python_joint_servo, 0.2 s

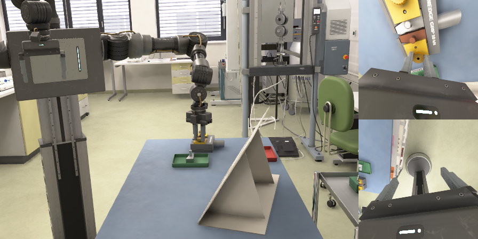R joints 153 7 -126 124 -34 39 -154, 379 -80 413, 0 0 -100, 0 -100 0, 110. L joints 69 90 -101 116 -61 -14 50, 275 548 65, 0 0 -100, 89 46 0, 26. Torso joints 847. Base. Camera 1673 -184 562, -88 40 -25, 42 90 -4
right.servo_j([2.662, 0.127, -2.204, 2.156, -0.601, 0.686, -2.692])
right.gripper.move(0.110)
left.servo_j([1.202, 1.577, -1.763, 2.031, -1.059, -0.237, 0.873])
left.gripper.move(0.026)
torso.move(0.847)
base.move(0.000, 0.000, 0.000)

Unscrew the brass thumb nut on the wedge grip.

right.servo_j([2.663, 0.128, -2.204, 2.157, -0.601, 0.685, -2.691])
left.servo_j([1.178, 1.578, -1.740, 2.035, -1.057, -0.238, 1.381])
left.gripper.move(0.000)
